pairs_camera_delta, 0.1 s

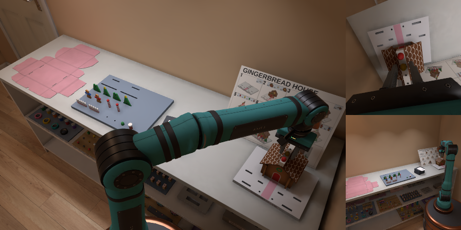R 404 133 950, 4 69 72, -78 -43 46, 30. Camera 959, -5 -69 -72

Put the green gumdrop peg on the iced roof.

position x=+0 y=-3 z=-3 rotation rx=+0.0 ry=+0.0 rz=+0.0
